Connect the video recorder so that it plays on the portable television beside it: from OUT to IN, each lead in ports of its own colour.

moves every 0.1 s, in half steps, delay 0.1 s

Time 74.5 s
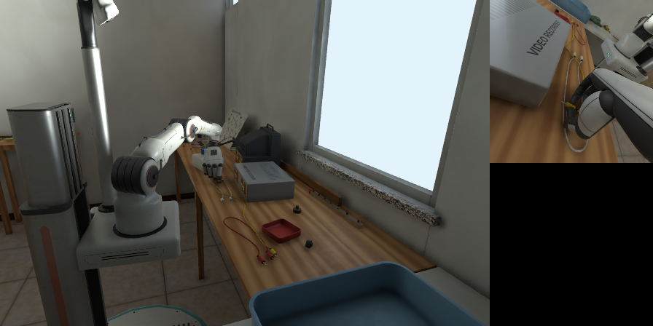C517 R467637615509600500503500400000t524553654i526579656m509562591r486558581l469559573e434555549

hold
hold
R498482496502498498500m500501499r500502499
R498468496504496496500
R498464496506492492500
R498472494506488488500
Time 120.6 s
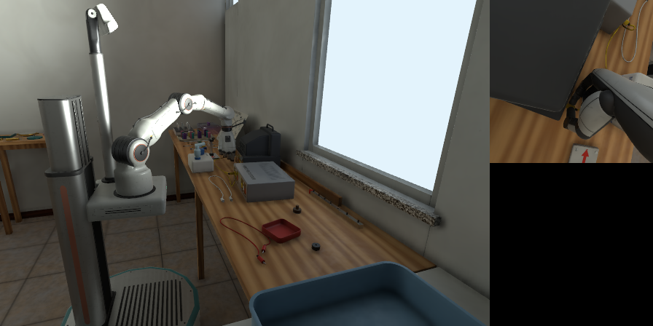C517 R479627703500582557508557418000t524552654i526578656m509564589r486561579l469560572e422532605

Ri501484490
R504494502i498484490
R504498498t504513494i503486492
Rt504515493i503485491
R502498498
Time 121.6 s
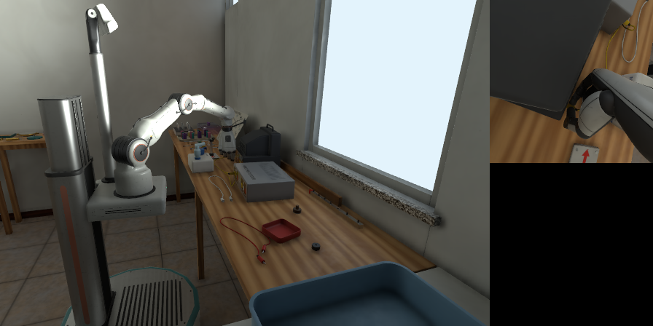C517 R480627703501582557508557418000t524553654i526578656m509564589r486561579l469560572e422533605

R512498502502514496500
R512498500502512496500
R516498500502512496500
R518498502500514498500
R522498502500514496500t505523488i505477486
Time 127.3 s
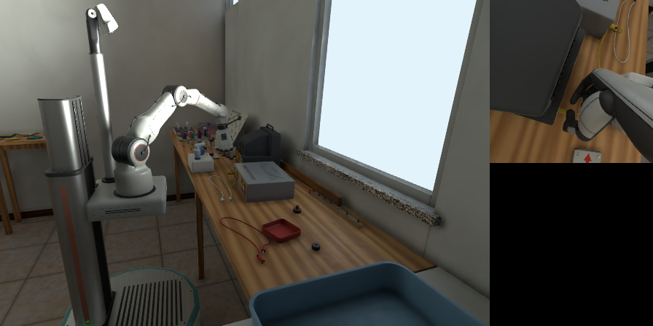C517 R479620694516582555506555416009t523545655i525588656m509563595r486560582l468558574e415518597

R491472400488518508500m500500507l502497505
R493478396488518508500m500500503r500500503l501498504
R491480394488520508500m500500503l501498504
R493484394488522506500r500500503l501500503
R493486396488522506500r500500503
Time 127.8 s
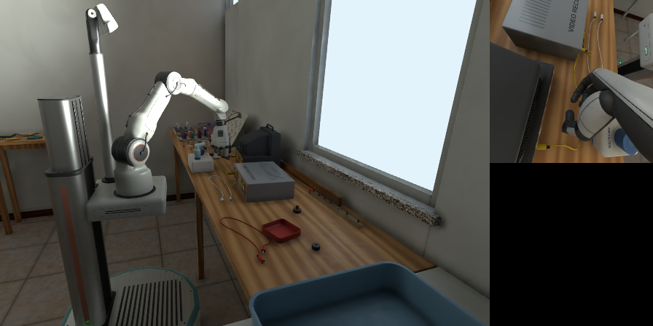C517 R477614666519587545488548413010t524544655i525590656m509561604r486558590l470554582e412505584

R495490394488522508500r500500503l500501502
R495492396488522508500i500499500r500500503
R494494392486524508500r500499502
R493496394486526508500
R495498396488526508500
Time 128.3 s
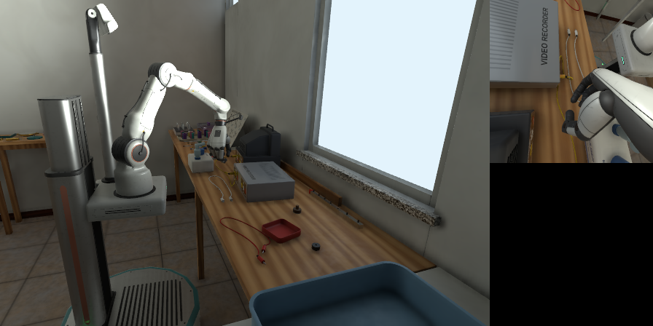C517 R475612637521592533467538413010t524544655i525589656m509562605r486557594l470555585e410497572

R495498394488526508500
R495498394488528508500
R495500396488530506500
R495502396488530506500
R495504396488530508500
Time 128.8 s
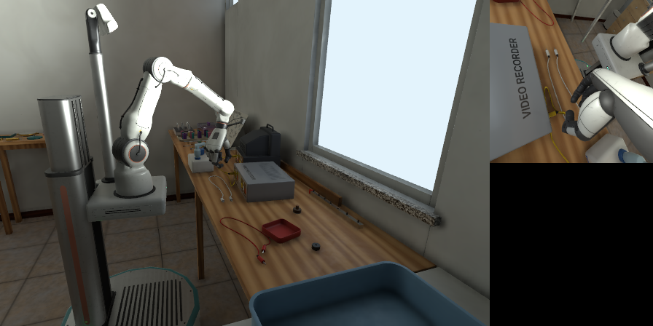C517 R474612609522596519444528422009t524544655i525589656m509562605r486557594l470555585e409493561

R495506396488532510500
R497508398488534510500
R497512398488536510500
R497516400488536510500
R497518406488534510500
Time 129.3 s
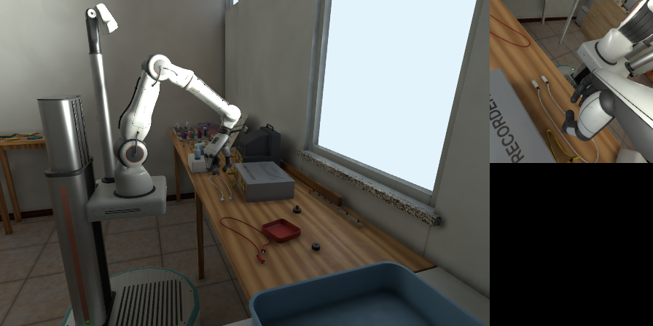C517 R472615581517598505421516441009t524544655i525589656m509562605r486557594l470555585e411492554

R499522410490534510500
R499526418490532512500
R499528430490526512500
R499528452492518510500
R500526472494510508500
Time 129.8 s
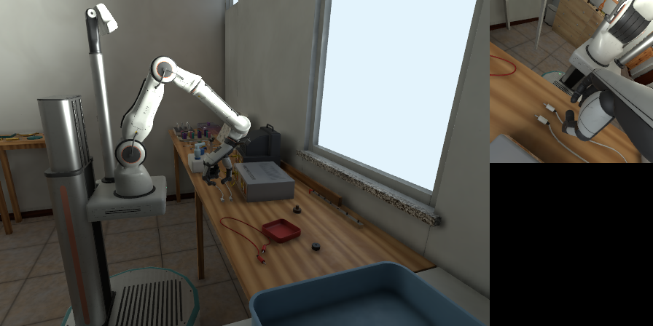C517 R471622559506600494407503464009t524544655i525589656m509562605r486557594l470555585e421495551

R500518488496506504500
R500508494
hold
R498500498
hold
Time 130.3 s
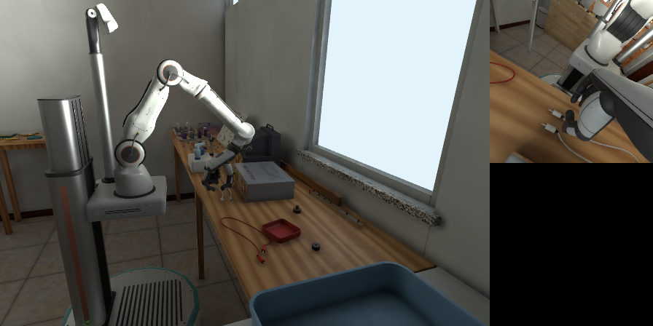C517 R471625556503600492405500468009t524544655i525589656m509562605r486557594l470555585e424497551

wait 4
R498500500
hold
hold
hold
R502504504
R506510508
R508516510500502500500
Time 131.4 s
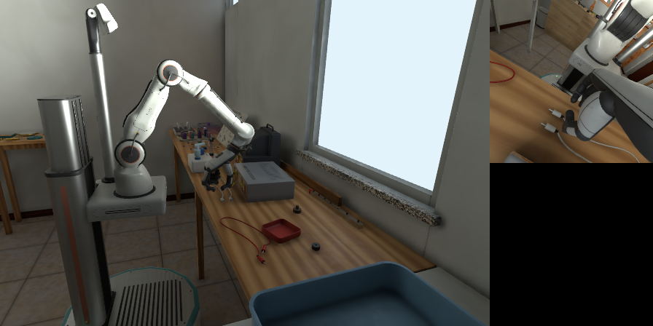C517 R472626557503600492405500468009t524544655i525589656m509562605r486557594l470555585e425498552

R508518510
R510518510500502500500
R510520510
R506522508
R502522502502502500500
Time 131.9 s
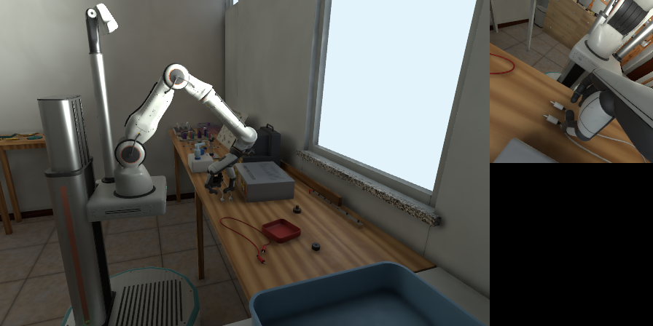C517 R474632560502600491405499469009t524544655i525589656m509562605r486557594l470555585e430502554

R502520492
R504516484
R506508480
R504502478
R504500480
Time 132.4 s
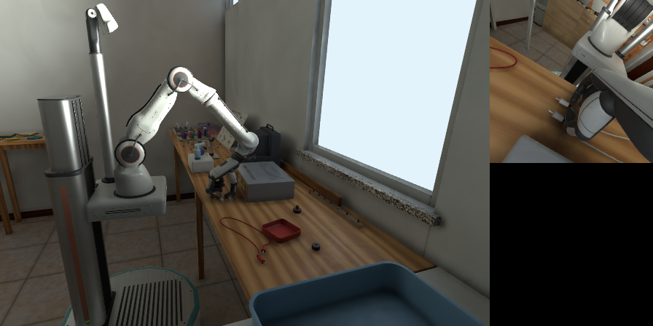C517 R476636557502600492405499470009t524544655i525589656m509562605r486557594l470555585e433503553

R504500484
R502502488t501500500
R500504492
hold
hold
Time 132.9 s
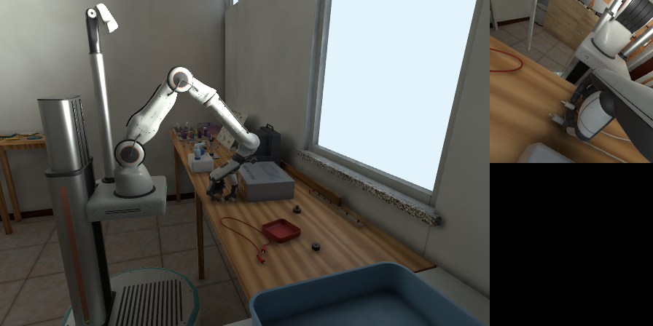C517 R477637554502600492405499470009t525545655i525589656m509562605r486557594l470555585e434503552

hold
R500502498
R500506498500500498500t500499500
R498498498500500500500
hold
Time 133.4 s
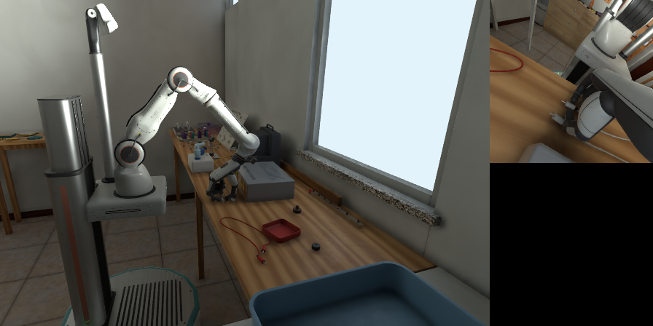C517 R477637554503600492405500470009t525545654i525589656m509562605r486557594l470555585e433503552

R500500500500500500500
hold
hold
hold
Rt500502500i500499500
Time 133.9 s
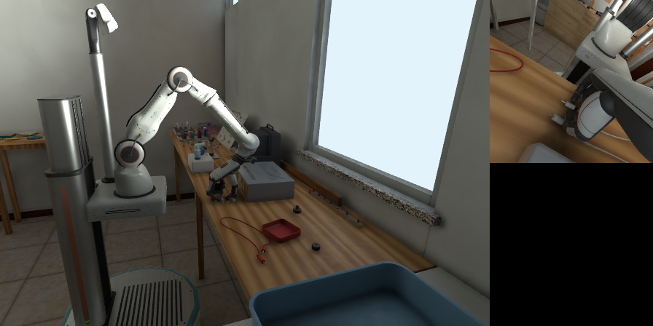C517 R477637554503600492405500470010t525544654i525589656m509562605r486557594l470555585e433503552

Rt500505500i500495500
hold
Ri501495500
Rt500502500i501495500
Rt500502500
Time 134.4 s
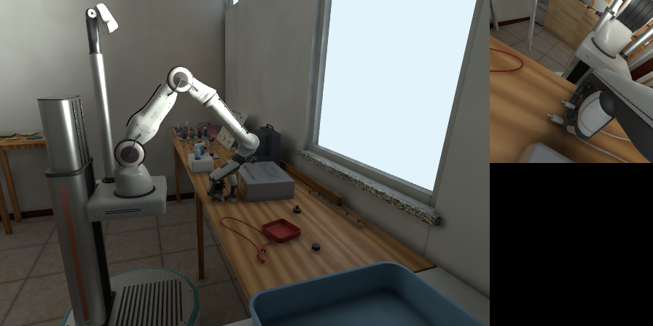C517 R477637554503600492405500470002t525549654i526584656m509562605r486557594l470555585e433503552

Rt500503500i500495500
Rt500504500i499500500
Rt500504498i500496498m499500500r500500499l501500499
Rt501510495i502490495m500500496r500500496l501501496
Rt502515492i503484491
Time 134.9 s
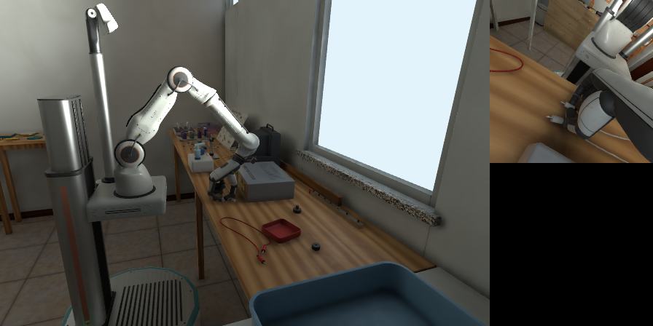C517 R477637554503600492405500470000t524552654i526580656m509562605r486557593l470555584e433503552

R498500498t502515493m500500495r500500496l501501496
Ri503485492m500500495r500500496l501501496
R498502498r500500496
Rt502515493m500500496r500501496l500501497
R500500498m500500496r500501496l500501497
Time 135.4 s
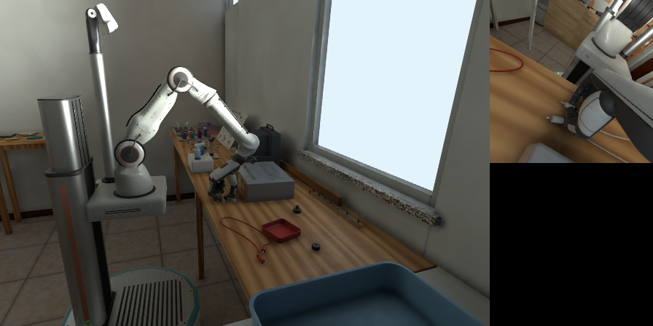C517 R477637554503600492405500470000t524552654i526578656m509562597r486557586l470557578e433503552

hold
Rm500500496r499501496l500501497
hold
Rm500501497r499502498l500501498
hold
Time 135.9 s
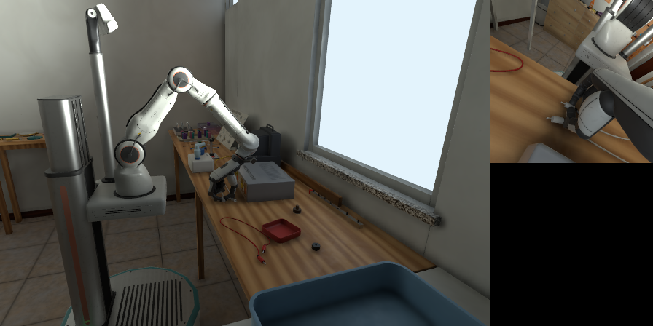C517 R477637554503600492405500470000t524553654i526579656m509562591r486558581l469559573e433503552

R498498500m500502498r500502499
R496482502504500496500
R494460508510500492500
R486436524518498488500
R481420542526496488500
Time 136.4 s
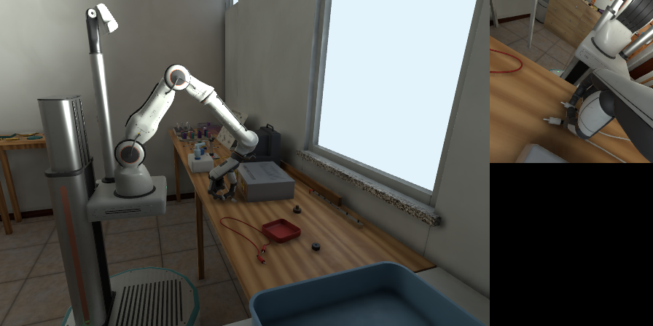C517 R476632556507600496405505470000t524553654i526578656m509564589r486560580l469559573e425497550

R477416558532492486500
R479424566534490486500
R481432572534486488500
R483436576532482490500
R483442582530480488500
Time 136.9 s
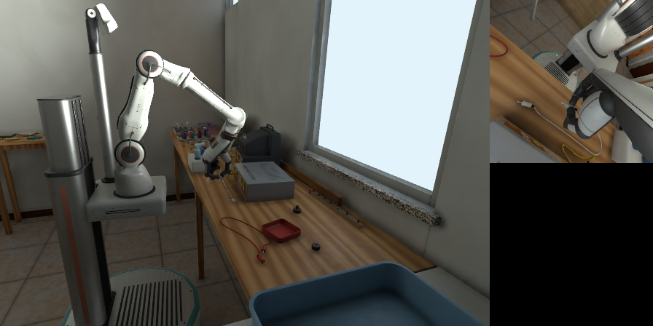C517 R472611575519595526410527466000t524553654i526578656m509564589r486560580l469559573e402488544

R487444588528478488500
R489450590524474488500
R493452594522472488500
R497456596520472488500
R503458596518472488500
